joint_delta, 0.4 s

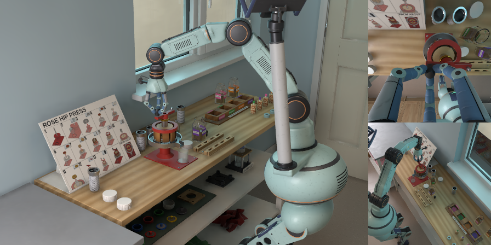R joints -29 25 80 -5 67 150, 477 256 240, 0 -1 -100, -50 -87 1, 13, tips 0 -14 145, 13 8 146, -12 8 145. Torso joints 240. Base. Camera -818 1816 1041, 55 -74 -39, -80 -60 1

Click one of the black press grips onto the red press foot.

R501506507500487500528t500534474i458475454m541475457
